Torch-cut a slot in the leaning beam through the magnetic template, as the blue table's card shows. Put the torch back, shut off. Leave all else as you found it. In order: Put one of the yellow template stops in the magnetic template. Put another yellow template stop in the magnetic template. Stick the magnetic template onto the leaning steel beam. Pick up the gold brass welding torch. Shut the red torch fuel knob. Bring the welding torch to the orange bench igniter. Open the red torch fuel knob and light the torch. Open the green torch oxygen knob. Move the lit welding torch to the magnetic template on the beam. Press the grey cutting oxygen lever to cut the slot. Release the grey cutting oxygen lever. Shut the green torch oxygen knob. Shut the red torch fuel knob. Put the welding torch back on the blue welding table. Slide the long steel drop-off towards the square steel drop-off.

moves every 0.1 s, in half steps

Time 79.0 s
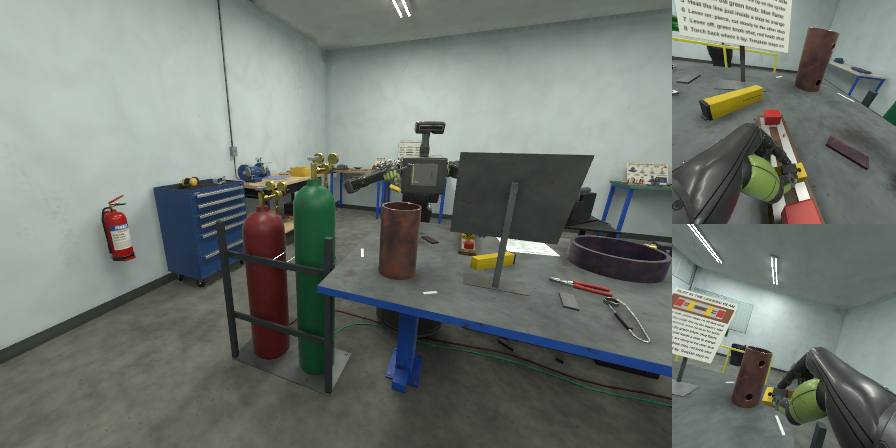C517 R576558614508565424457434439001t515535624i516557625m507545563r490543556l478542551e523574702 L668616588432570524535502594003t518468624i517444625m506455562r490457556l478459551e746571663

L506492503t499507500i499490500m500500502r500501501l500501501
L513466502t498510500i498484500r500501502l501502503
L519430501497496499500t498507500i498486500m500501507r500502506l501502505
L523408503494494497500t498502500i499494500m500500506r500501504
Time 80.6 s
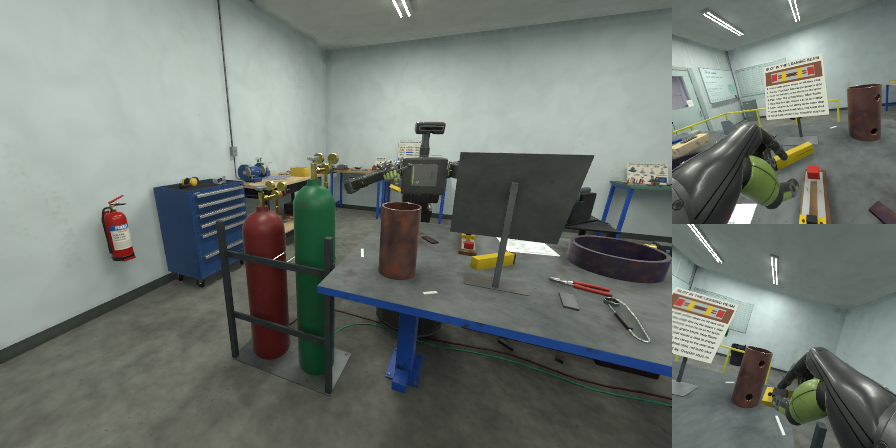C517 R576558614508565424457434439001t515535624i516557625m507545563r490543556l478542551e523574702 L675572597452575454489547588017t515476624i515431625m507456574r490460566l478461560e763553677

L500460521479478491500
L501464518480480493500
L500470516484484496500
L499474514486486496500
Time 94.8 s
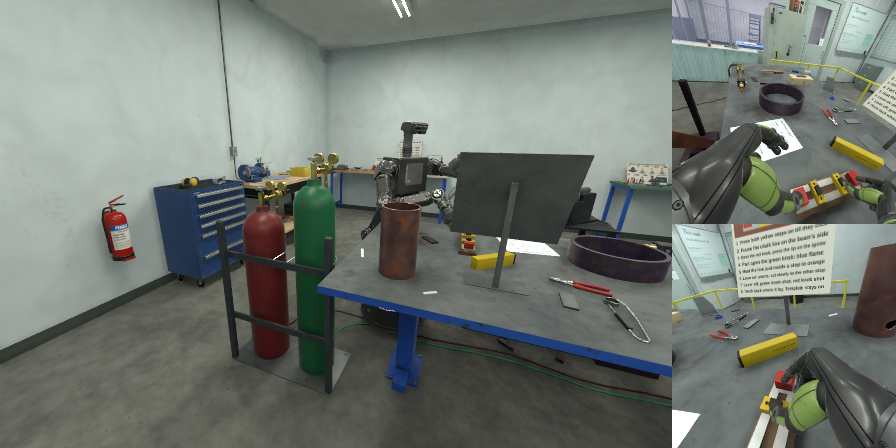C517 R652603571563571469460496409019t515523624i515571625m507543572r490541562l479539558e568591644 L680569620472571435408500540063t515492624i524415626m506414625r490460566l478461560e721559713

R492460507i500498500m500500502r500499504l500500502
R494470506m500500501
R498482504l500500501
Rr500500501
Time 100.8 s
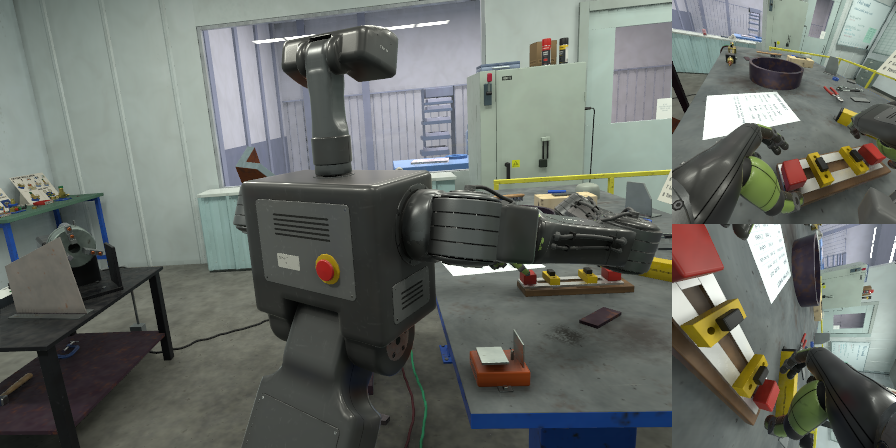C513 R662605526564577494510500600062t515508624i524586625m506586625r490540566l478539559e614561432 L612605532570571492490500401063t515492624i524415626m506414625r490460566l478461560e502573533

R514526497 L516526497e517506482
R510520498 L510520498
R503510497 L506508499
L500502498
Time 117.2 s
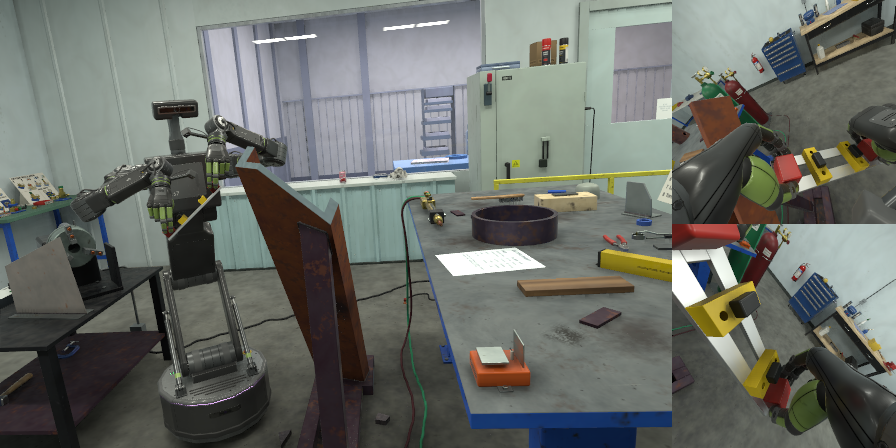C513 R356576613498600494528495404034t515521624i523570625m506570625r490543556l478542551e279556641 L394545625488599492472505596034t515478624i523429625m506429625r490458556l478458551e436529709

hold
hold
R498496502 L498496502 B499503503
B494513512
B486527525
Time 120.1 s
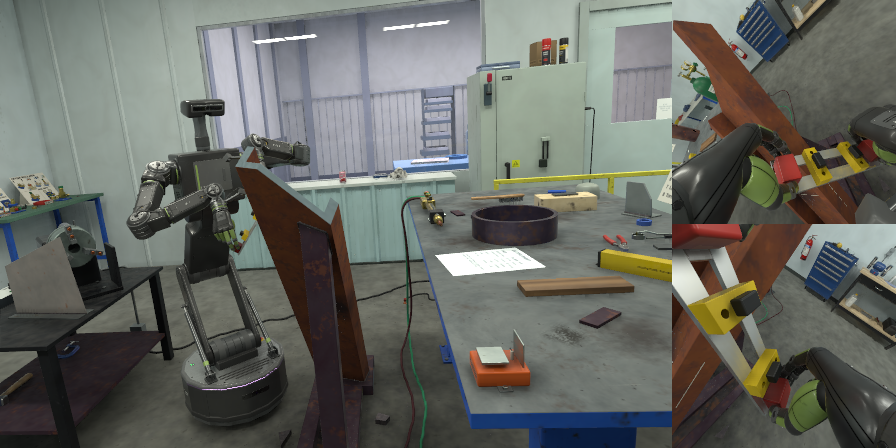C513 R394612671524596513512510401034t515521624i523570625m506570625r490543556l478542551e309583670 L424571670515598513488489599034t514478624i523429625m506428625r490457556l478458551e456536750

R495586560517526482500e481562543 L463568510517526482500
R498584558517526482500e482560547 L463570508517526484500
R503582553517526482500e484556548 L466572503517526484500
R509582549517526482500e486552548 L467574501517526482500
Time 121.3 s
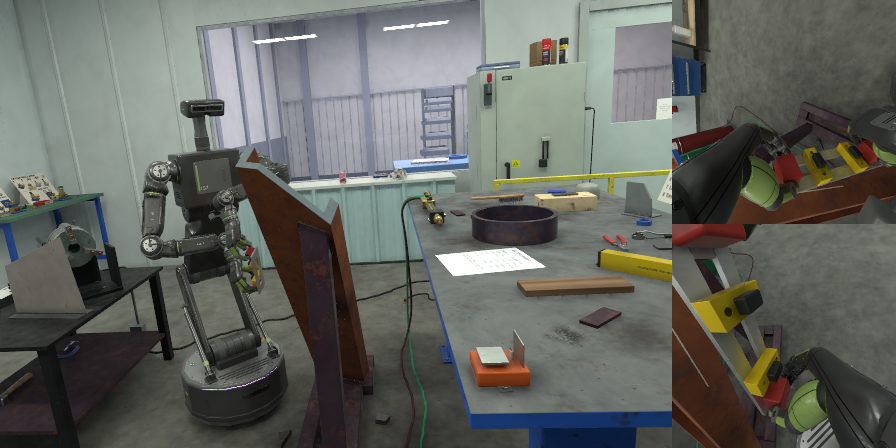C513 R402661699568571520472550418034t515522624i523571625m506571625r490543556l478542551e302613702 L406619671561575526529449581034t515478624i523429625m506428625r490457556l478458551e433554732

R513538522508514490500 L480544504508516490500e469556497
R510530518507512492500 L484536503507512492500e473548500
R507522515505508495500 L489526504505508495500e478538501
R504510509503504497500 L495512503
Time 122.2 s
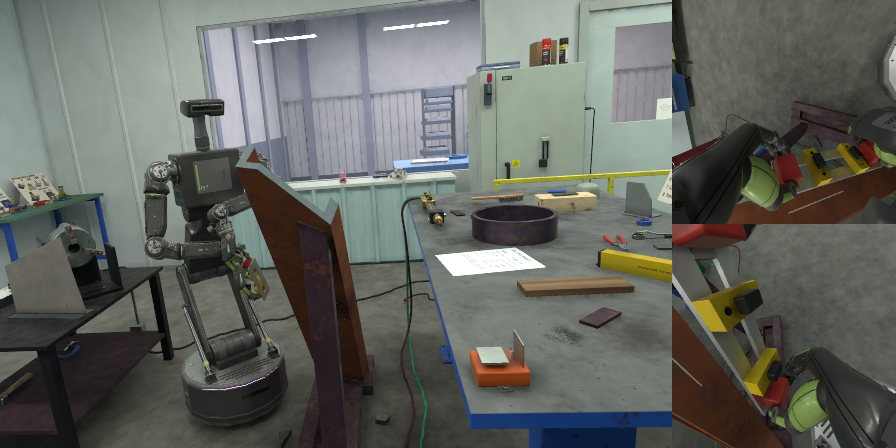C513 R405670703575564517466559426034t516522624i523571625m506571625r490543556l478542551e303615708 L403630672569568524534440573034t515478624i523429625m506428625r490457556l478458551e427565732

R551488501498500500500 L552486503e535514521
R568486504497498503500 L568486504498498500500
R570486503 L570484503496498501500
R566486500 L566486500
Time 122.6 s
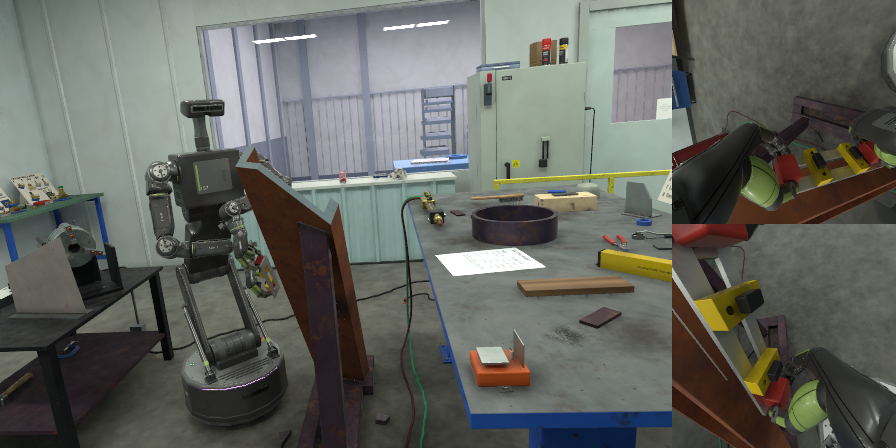C513 R416668703574565517466558426034t515522624i523571625m506571626r490543556l478542551e316615709 L414628672569569524533441574034t515478624i523429625m506428625r490457556l478458551e436566737

R559490498 L559490498498498502500
R550494493498498500500e555484498 L550494493
R541498491e546484496 L541498491
R533500491e536488498 L530500489
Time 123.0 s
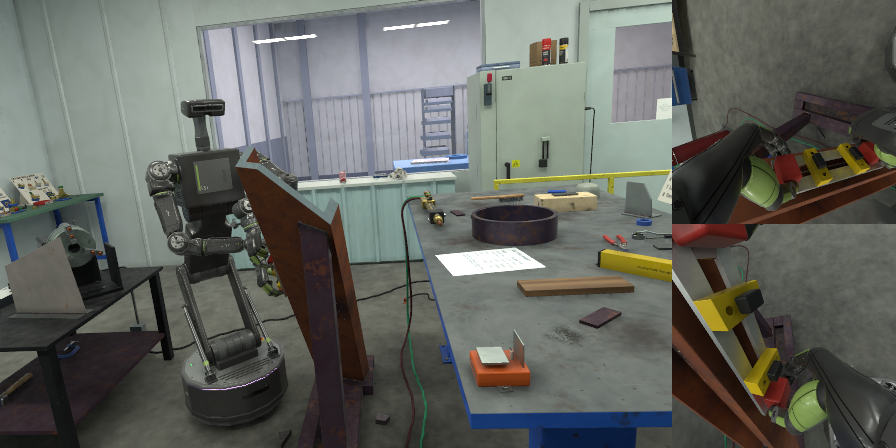C513 R428668702574565517466557425034t515522624i523571625m506571626r490543555l478542551e328613710 L427628671568570524533442574034t515478624i523429625m506428625r490457556l478458551e441565740

R523498493e527492500 L521500491
R511496496e515494501 L509496496
Re506496501
hold
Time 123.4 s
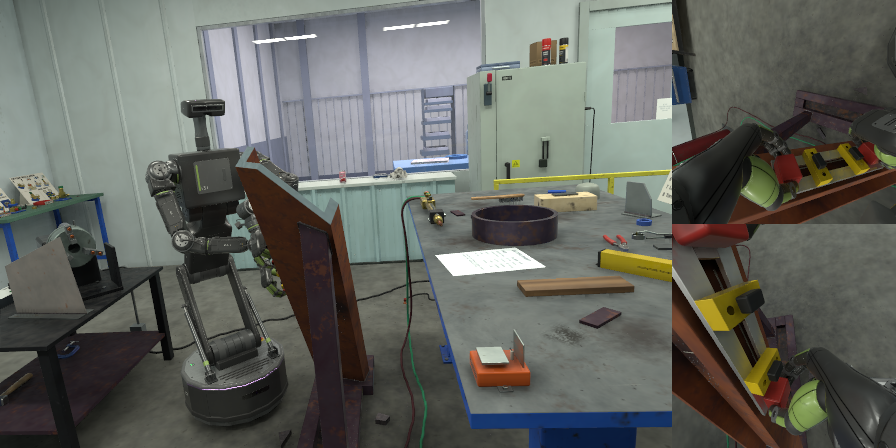C513 R433668700574565517467558425034t515522624i523571625m506571626r490543556l478542551e331612710 L431628670568570524533442574034t515478624i523429625m506428625r490457556l478458551e441565740

hold
Rt501530490i498483495m500484494 L498498500t503469490i498517496m500515494
R502498502t501533489i498482494m499483493 L504498499t504467488i498518495m500516493
R504498499i498481494 L508498498t504466488
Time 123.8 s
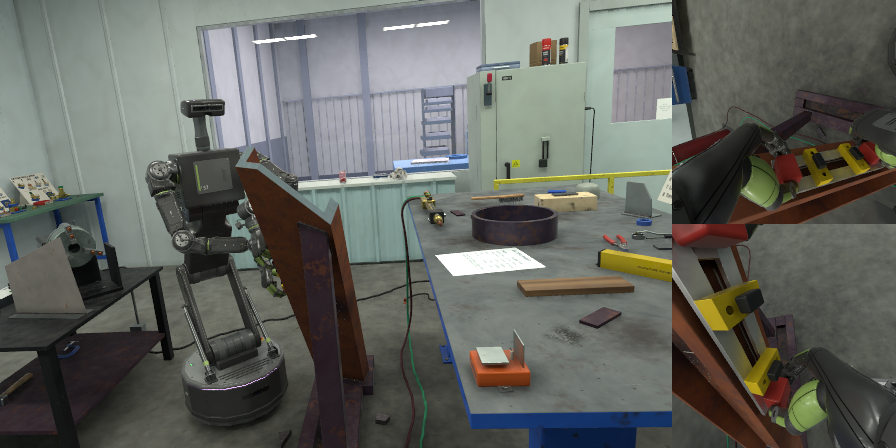C513 R433668700574565517467558425034t516522624i523571625m507571625r490543556l478542551e331611710 L431628669568569524533442574034t515477624i523429626m506428625r490457556l478458551e441565740

R506496499m499483493 L510498498m499517494
R506496499 L511498496
R504498501 L514500497
R508498498 L516500497
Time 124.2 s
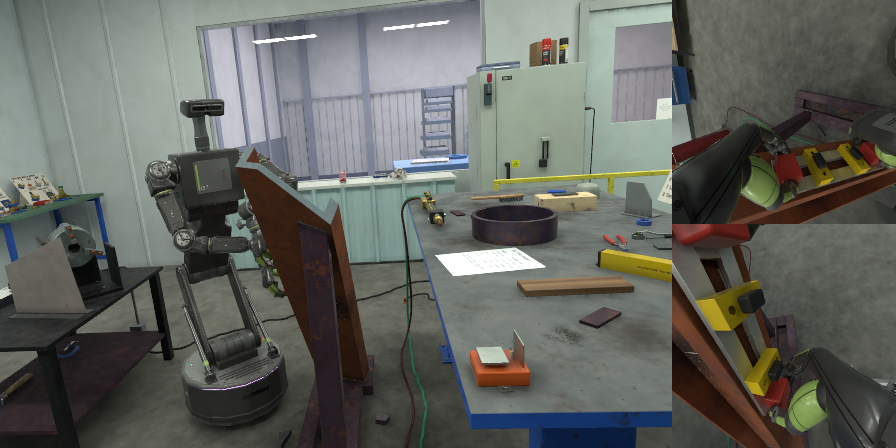C513 R434668700574565517467558425034t515522624i522571625m506571625r490543555l478542551e333611710 L432628669568570524534442574034t516477624i524429625m506429625r490457556l478458551e441565740

R510498498
R512498497
hold
hold
L516500497
Lt501466488m499516494
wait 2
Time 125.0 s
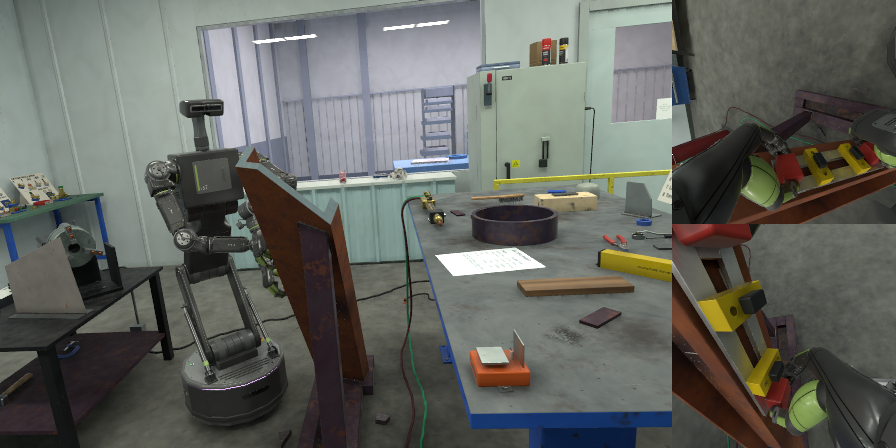C513 R434669700574565517466558426034t514522624i522571625m506571625r490543556l478542551e334611710 L433628669568570524534442574034t517478624i524429625m506429625r490457556l478458551e441565740

R514498499 L512500499498500498500t500482495i499509498m500508497
R518500496e515492493 L510500500t501500500i500501500m500501500
R518500496498500498500e515492493 L508500500t500502500i500498500m500498500
Rt505534488i500483496e512494497 L505500503t500504500i500496500m500496500
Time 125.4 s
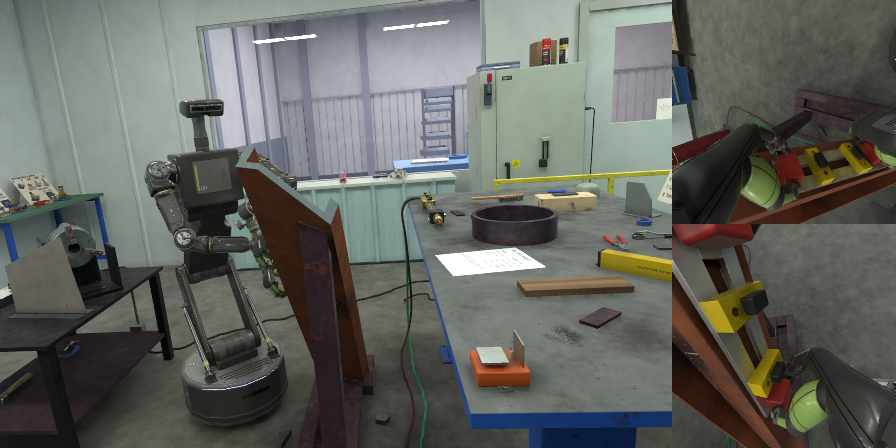C513 R435669699574565517466558426034t512522624i522570625m506570625r490543555l478542551e335610709 L433628669568569523534442574037t518480624i524428626m507428625r490457556l478458551e441565740

L499498504t499505500i500494500m500494500r500501502l500501501
L491498508t498505500m499493500r500502504l501502505
L474496512t498503500i500498500m499496500r500501503l500502503
L461498521500500498500t498500500m499500500r500501506l501502506
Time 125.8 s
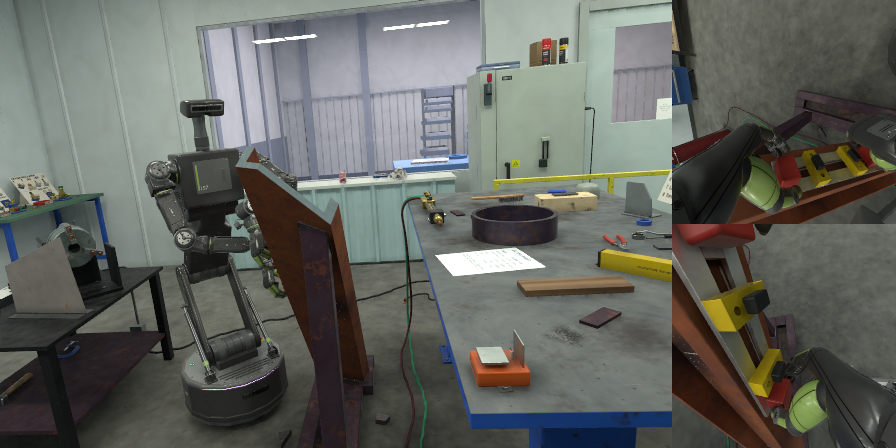C513 R435669700574566517466558426034t512522624i522571625m506570625r490543556l478542551e335610709 L429628670568569523533442574048t516485624i524422626m506420625r490459560l478460554e441565740

L466514532496506493500m500502500r500501505
L478532542495510485500l501501504
L495540542494510483500
L503536534495508485500r500500502l500500501
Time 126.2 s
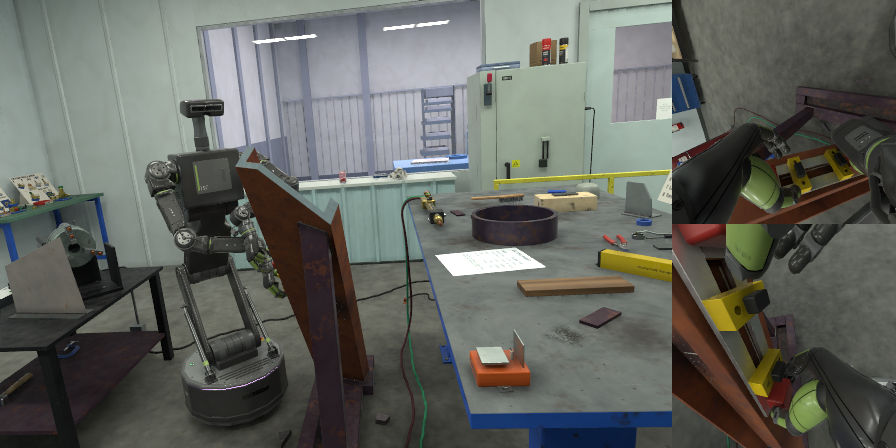C513 R435669700574566517466558426034t512522624i522571625m506571625r490543555l478542551e335610709 L425633677576563517532442574047t515484624i524422626m506422625r490460564l479461559e442569743

L506532527495506487500
L504522520496506489500
L503512512
L503504505
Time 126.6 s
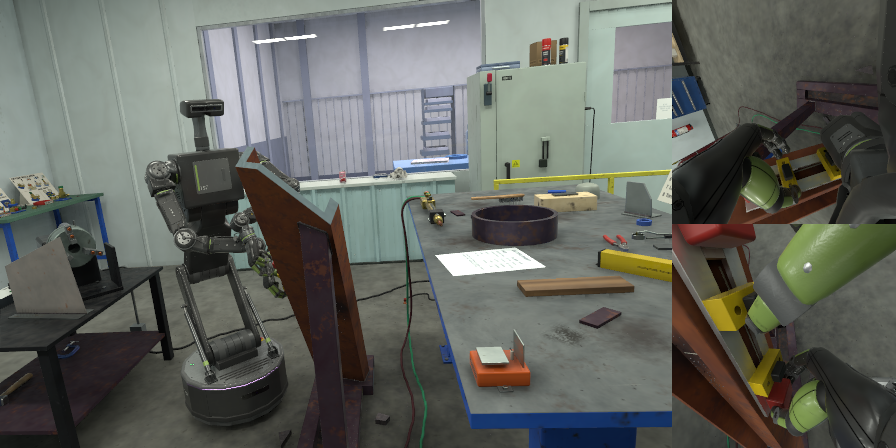C513 R435669700574566517466558426034t512522624i522571625m506571625r490543555l478542551e335610709 L426638681581558512531441575047t515484624i524422626m506422625r490460566l479461559e443572745

hold
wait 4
L502498500
hold
hold
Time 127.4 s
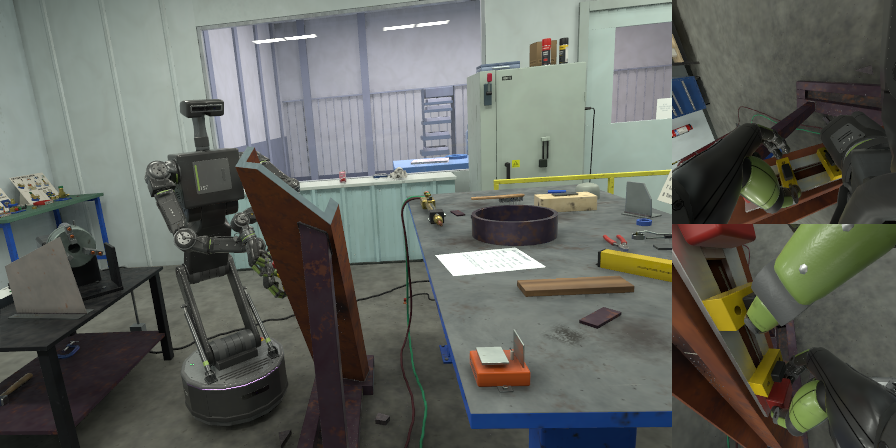C513 R435669700574566517466558426034t512522624i522571625m506571625r490543555l478542551e335610709 L426638680581558512531441575047t515484624i524422626m506422625r490460566l479461559e443572745

hold
Lt500501500i499499500m500501500
Lt500507501i498492501m499510497
Lt500517501i495482501m499528479
Lt500523500i494479500m499530463
Lt500522498i494482498m500522457
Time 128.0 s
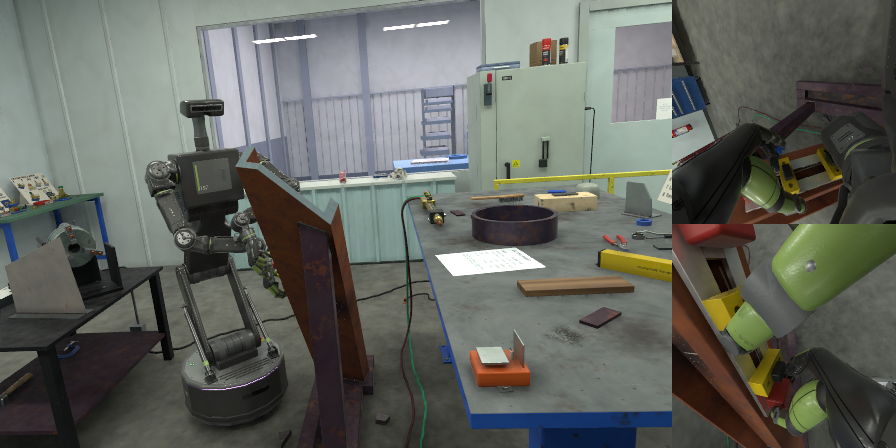C513 R435669700574566517466558426034t512522624i522571625m506571625r490543555l478542551e335610709 L426638680581558512531441575057t515499626i520405627m505448605r490460566l479461559e443572745

Li498489497m501508470
Li498495498m501502489
Li498497499m501500495
hold
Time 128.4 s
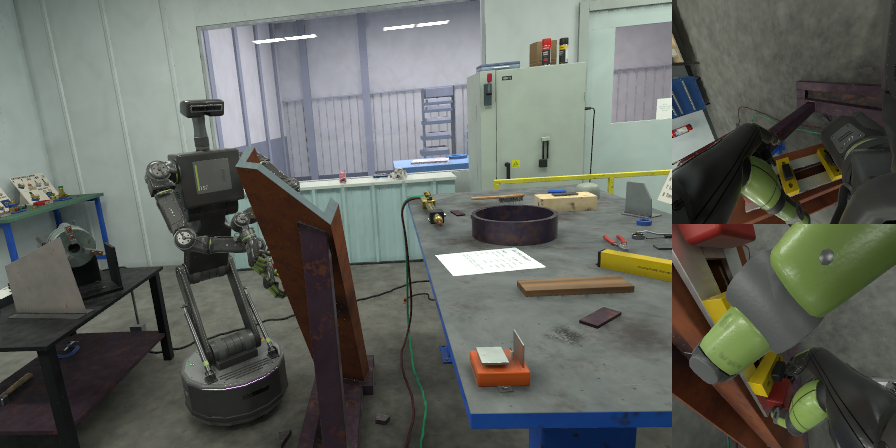C513 R435669700574566517466558426034t512522624i522571625m506571625r490543555l478542551e335610709 L426638680581558512531441575071t515512623i516397625m506456576r490460566l479461559e443572745

Lm500500497
hold
Lt500498501i500501501
L500502502502500500500t500483502i500511502
L498504500504502499500t500484501i500512501
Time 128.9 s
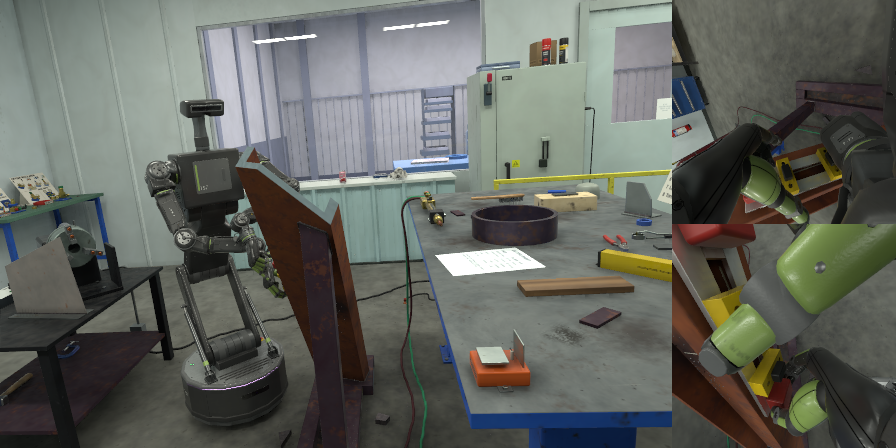C513 R435669700574566517466558426034t512522624i522571625m506571625r490543555l478542551e335610709 L426639680581557512531440574061t515505624i515402626m506456574r490460566l479461559e443572745

Li500511500
L500500500t500495500
Li500508499
L504500501t500499498i500512500
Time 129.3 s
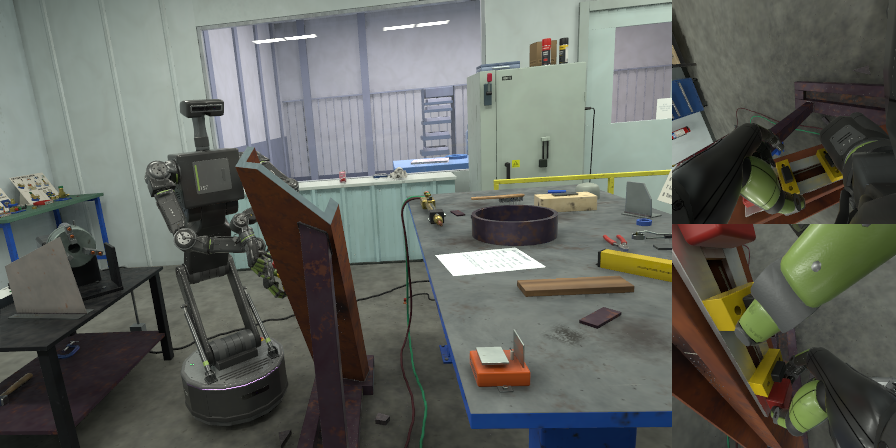C513 R435669700574566517466558426034t512522624i522571625m506571625r490543556l478542551e335610709 L425639680581557512531440573046t515496625i515413625m506456574r490460566l479461559e442572744

L506500501t500492499i500513500
L508500500t500490500i500512500
L508500498t500490500i500505500
L512500497t500490500i500505500
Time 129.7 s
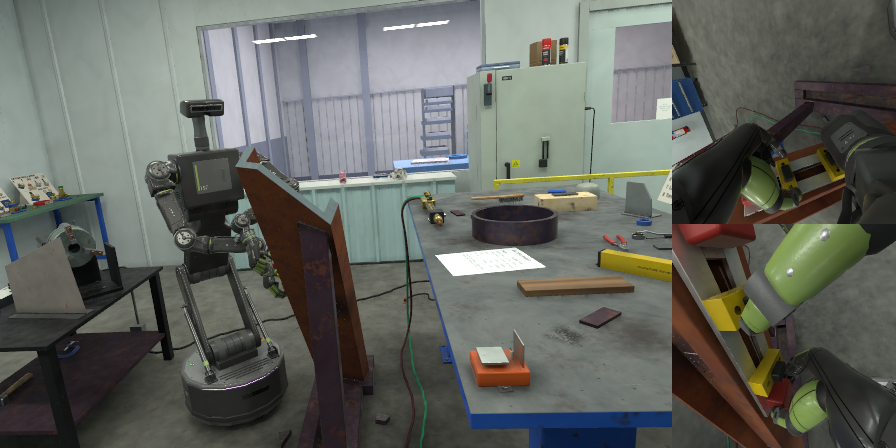C513 R435669700574566517466558426034t512522624i522571625m506571625r490543556l478542551e335610709 L427640680581557512531440573030t515486625i515425625m506456574r490460566l479461559e442572744

L512500497t500498500i500504500
L512500497t501487498i502517497m500500498r500500498l500500498
L512500497t500499500i500501500m500500501r499500500l500500501
L514500499t501486498i501510498m500500499r500500499l500500499
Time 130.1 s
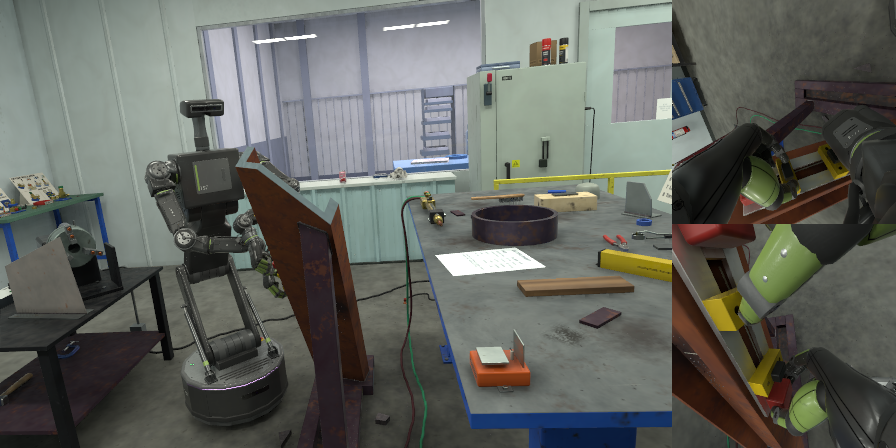C513 R435669700574566517466558426034t512522624i522571625m506571625r490543556l478542551e335610709 L429640679581557512531440573017t515477624i516434625m506457574r490460565l479461559e443572745

L512498499t499502500i498491501m500500501r500500501l500500501
L510498500i499492501
L508500500t499506501i498490501
Li500497501
L506500501
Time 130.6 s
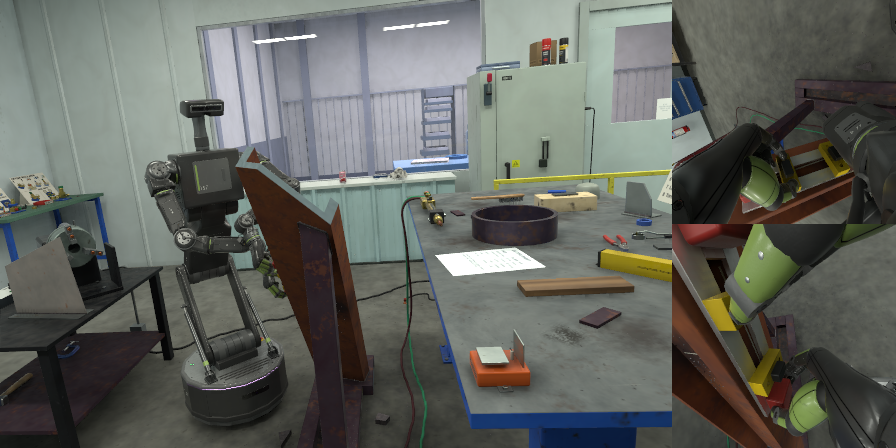C513 R435669700574566517466558426034t512522624i522571625m506571625r490543555l478542551e335610709 L430640679581557512531440573019t516477624i515429625m506457574r490460566l478461559e444572745

Lt499504501i499497501
Li499496500
hold
Lt499502501i499498500
Lt499496500i500503500
Li500504500
Lt499494500i500505500
L506502501i500505500
Lt499494500i500499500
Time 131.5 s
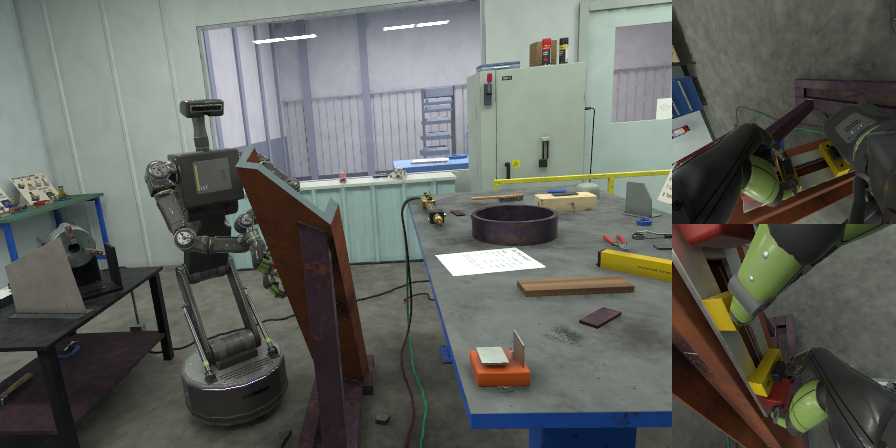C513 R435669700574565517466558426034t512522624i522571625m506571625r490543555l478542551e335610709 L430640679581557512531440573016t516476625i515432626m506457574r490460566l478461559e443572745

L506502501500500502500t499492499i500499500
Lt499492499
Lt499492499
Lt498493499
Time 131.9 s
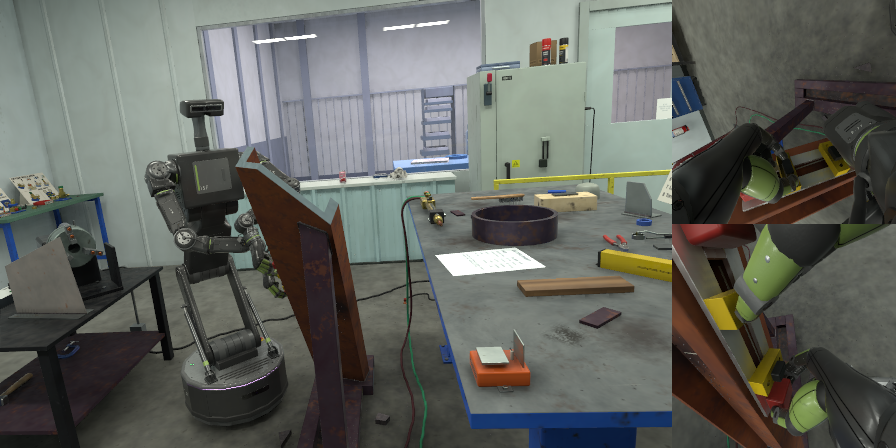C513 R435669700574566517466558426034t513522624i522571625m506571625r490543555l478542551e335610709 L430640679581557513531440573012t517471625i515431626m506456574r490460566l478461559e443572745

hold
Lt499499500i500502500
Lt501488496i502514497m500500499r500500499l501500499
Lt502477491i503525492m500500497r500500497l501500497
Lt503469486i505530487
Lm500500497r500500497
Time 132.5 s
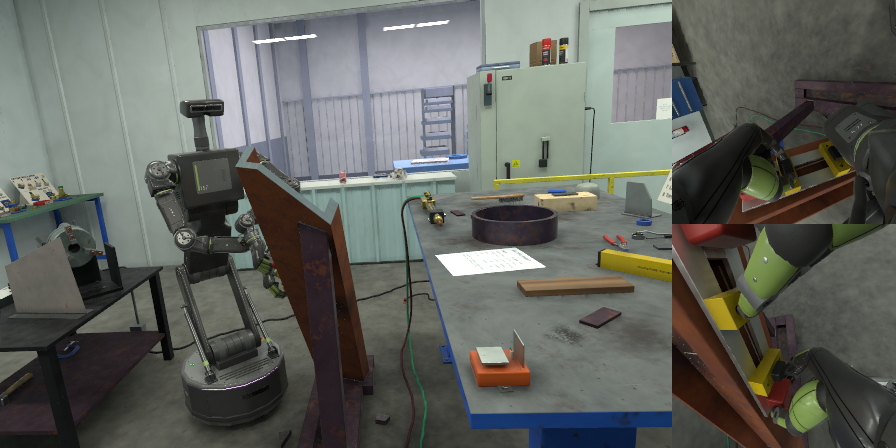C513 R435669700574566517466558426034t513522624i522571625m506571625r490543556l478542551e335610709 L431640678581558512532440573006t516467624i515434625m506456572r490460563l479461557e444572745

Li505529488m500500497r500500497l501499498
Lm500500497l501499498
Lm500500497r500500497l500499498
hold
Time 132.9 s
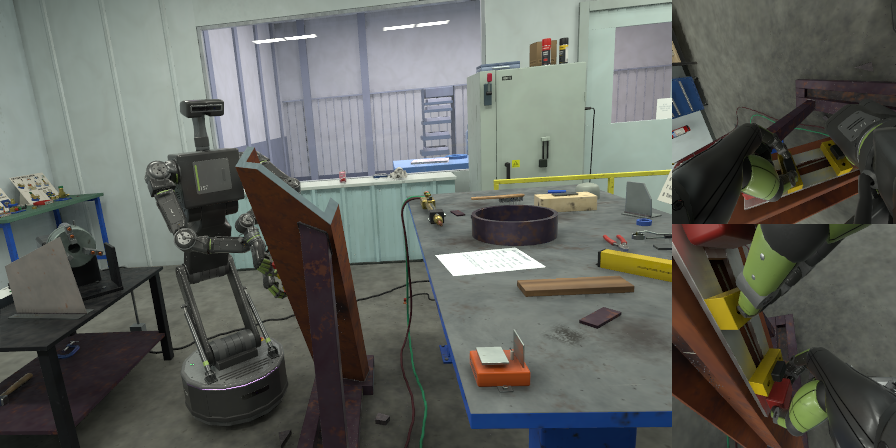C513 R435669700573566518466558426034t512522624i522571625m506571625r490543555l478542551e335610709 L431640678581558512532440574006t519466624i522434626m506456568r490460560l479460555e444572745

L501502506i498530487m500500497r500500497l500500498
R511494496e509492492
R511494494e509490486 L503502503m500500497r500499498l500499498
R509496492e507490486 L504502499
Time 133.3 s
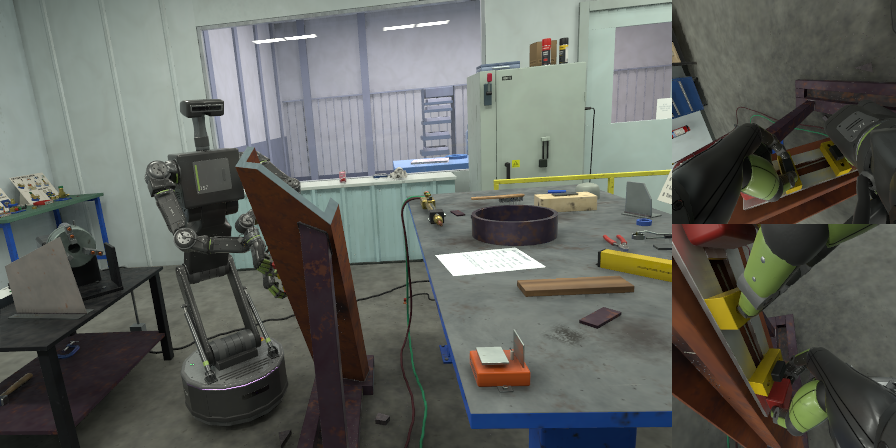C513 R435669700574565518466558426034t513522624i522571625m506571625r490543555l478542551e335609708 L431640678581558512532440573006t518466624i518434625m506456565r491460558l479460552e444572745

R506498490e506492490 L505502497
Re505496495 Lt502470487m500499498r499499499l500499499
R506498490
L508500498
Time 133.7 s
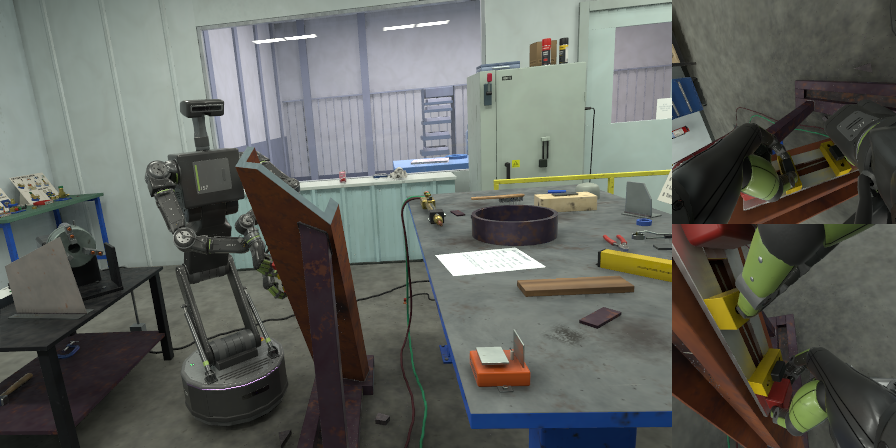C513 R434670700574565518467558426034t513522624i523571625m506571625r490543555l478542551e335609706 L431640678581558512532440573006t518466624i518434625m506456563r490459557l478459551e443572745

Lt503470487i502529488r500498499
hold
hold
hold
R500498500500500500500
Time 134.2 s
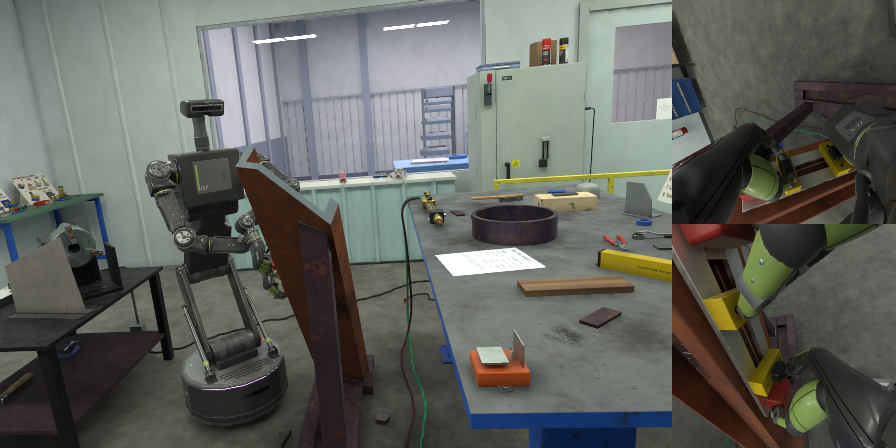C513 R434670699574565518467558426034t513522624i523571625m506571625r490543555l478542551e335609706 L431641678580558512532439573007t517466624i515434625m506455562r490457556l478458551e443572745

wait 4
R500496502500500500500
hold
R500498500
hold
hold
hold
R500496502
hold
R500498502t502526493i499486497m499487496
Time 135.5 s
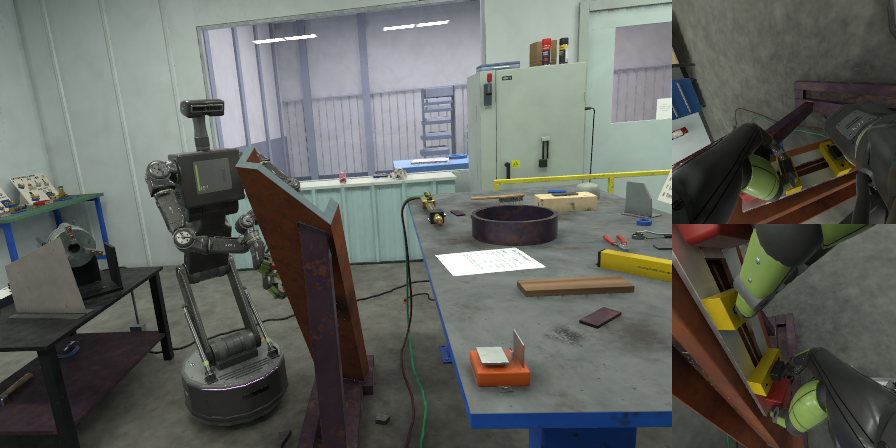C513 R434670700574565518467559426035t514522624i523572626m506571626r490543555l478542551e334609706 L431641678580558512533439573007t517467624i516434625m506455562r490457556l478458551e443572745

Rt501509498i500495499m500495499
Rt500499500i500501500m500501500
Rt500497500i500503500m500503500
Rt500495500i500505500m500505500
Rt501488500i500511499m500511499r500498504l501499504
Rt501491500i500511499m500511499r500499503l500499503
